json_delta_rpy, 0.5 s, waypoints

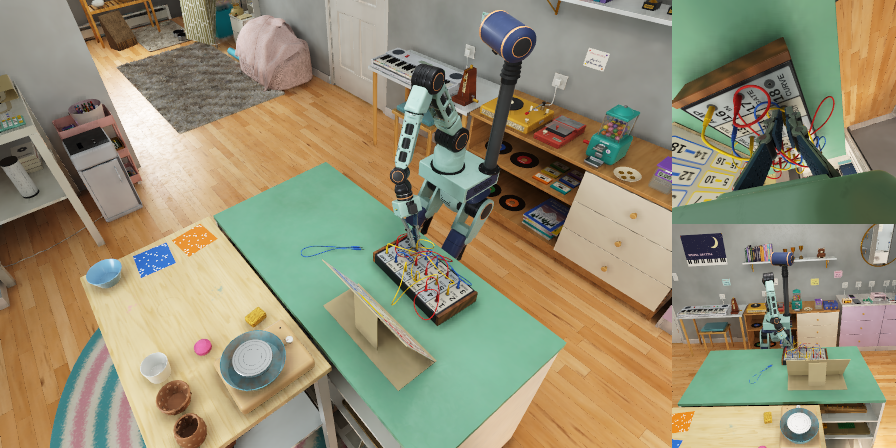R 388 178 89, 9 46 -88, -98 19 0, 8. Base. Camera 1296 1012 1342, -40 -61 -68, -81 59 -6

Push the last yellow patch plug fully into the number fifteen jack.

{"arm": {"position": {"x": 0.0, "y": 0.0, "z": -14.0}, "rotation": {"roll": -0.1, "pitch": 0.0, "yaw": -0.1}, "grip": 0.00}, "base": {"forward": 0.0, "left": 0.1, "turn_left": 0.0}}
